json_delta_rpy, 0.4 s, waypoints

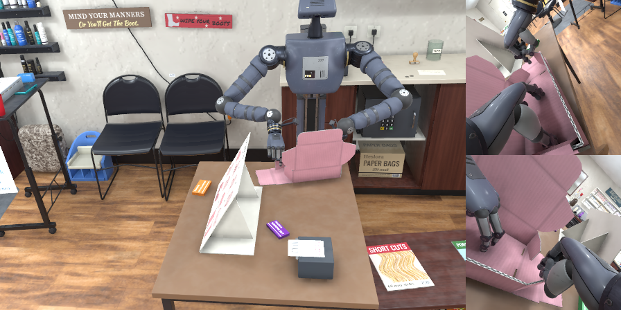R 545 -173 853, 27 2 -96, 96 11 27, 0, tips 21 44 80, 17 47 124, 6 43 74, -10 40 66, -22 39 60. L 517 -1 816, 2 -2 -100, -28 96 -2, 86, tips 12 5 124, 24 -97 125, 7 -94 125, -10 -40 66, -22 -39 59. Base. Camera 2164 -159 1828, -86 -12 -49, -10 99 -6

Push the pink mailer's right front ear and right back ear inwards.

{"right": {"position": {"x": -5.7, "y": -41.2, "z": 12.0}, "rotation": {"roll": 0.0, "pitch": 3.6, "yaw": 10.6}, "thumb": {"thumb_x": -0.5, "thumb_y": 0.0, "thumb_z": 0.0}, "index": {"index_x": -0.5, "index_y": 0.0, "index_z": 0.0}, "middle": {"middle_x": 0.0, "middle_y": -0.1, "middle_z": 0.8}, "ring": {"ring_x": -0.1, "ring_y": -0.3, "ring_z": 0.8}, "little": {"little_x": 0.0, "little_y": 0.0, "little_z": -0.1}}, "left": {"position": {"x": -2.2, "y": 2.3, "z": -12.1}, "rotation": {"roll": 1.1, "pitch": 1.0, "yaw": 0.0}, "grip": 1.00, "thumb": {"thumb_x": 4.6, "thumb_y": 4.6, "thumb_z": -1.1}, "index": {"index_x": -0.1, "index_y": -0.4, "index_z": 0.8}, "middle": {"middle_x": -0.5, "middle_y": -12.1, "middle_z": 0.5}, "ring": {"ring_x": -0.1, "ring_y": 0.0, "ring_z": -0.2}, "little": {"little_x": 0.8, "little_y": -0.1, "little_z": -0.2}}, "base": {"forward": 0.1, "left": 0.0, "turn_left": 0.0}}
